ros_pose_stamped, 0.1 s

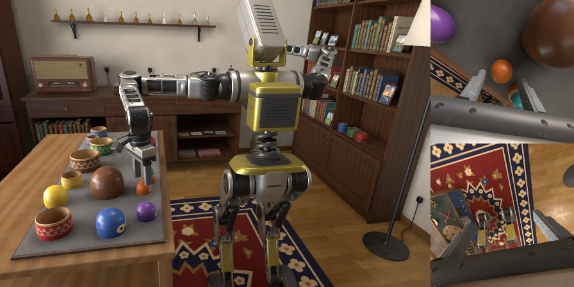R 383 -127 252, 0 0 -100, 0 -100 0, 110. L -187 477 63, 0 0 -100, 87 49 0, 60. Camera -1054 415 519, 91 -19 -36, -19 -98 3
right_pose: {position: {x: 0.3827, y: -0.1274, z: 0.2517}, orientation: {x: -1.000, y: 0.000, z: 0.000, w: 0.000}}
right_gripper: {position: 0.1100}
left_pose: {position: {x: -0.1872, y: 0.4774, z: 0.0630}, orientation: {x: 0.503, y: 0.864, z: -0.003, w: 0.000}}
left_gripper: {position: 0.0603}

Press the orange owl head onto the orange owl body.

right_pose: {position: {x: 0.3826, y: -0.1274, z: 0.2517}, orientation: {x: -1.000, y: 0.000, z: 0.000, w: 0.000}}
left_pose: {position: {x: -0.1877, y: 0.4770, z: 0.0456}, orientation: {x: 0.503, y: 0.864, z: -0.002, w: 0.000}}
